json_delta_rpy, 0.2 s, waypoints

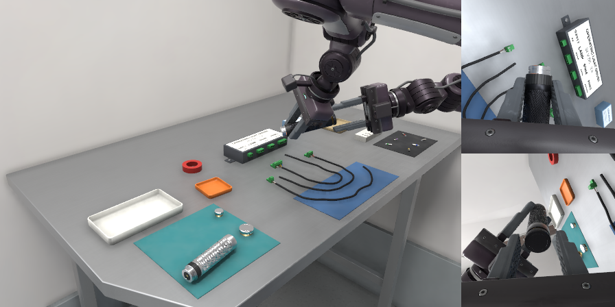R 523 26 173, 54 81 -24, -28 -10 -96, 40. L 581 115 150, 54 -1 -84, 77 -38 51, 29. Camera 2 756 472, 72 -56 -41, -62 -79 0

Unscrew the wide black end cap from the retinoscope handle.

{"right": {"position": {"x": 0.3, "y": 0.8, "z": -0.4}, "rotation": {"roll": 12.8, "pitch": 21.0, "yaw": -4.0}}, "left": {"position": {"x": -0.1, "y": -0.1, "z": 0.5}, "grip": 0.18}}
